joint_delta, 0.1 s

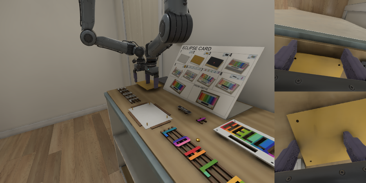R joints -12 10 -52 92 11 -75 64, 207 -9 44, 2 3 -100, 39 92 3, 94. L joints -11 17 -32 94 -30 -74 -48, 263 125 42, 0 1 -100, 92 -39 0, 94. Torso joints 757. Base. Camera -481 -520 348, 67 64 -38, 66 -75 -8

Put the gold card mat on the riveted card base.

R464546490565514500503500 L482510456541523481524500 B500500500
